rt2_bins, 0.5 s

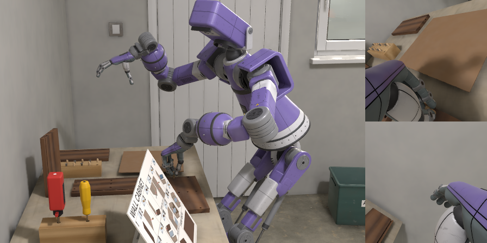R 516 -322 323, 24 -7 -97, 93 -26 25, 96, tips 15 -27 114, 21 120 115, 4 121 116, -13 122 112. L 400 115 42, -2 2 -100, -64 77 3, 0, tips 15 -38 124, 24 -53 125, 6 -52 124, -10 -41 61. Base. Camera 993 1793 791, -34 -90 -29, -94 35 -1

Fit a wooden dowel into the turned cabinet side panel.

0 128 128 128 128 128 128 0 128 128 128 128 128 128 128 128 128 128 128 128 128 128 128 128 128 128 216 128 134 129 128 122 128 128 121 129 128 129 131 128 128 128
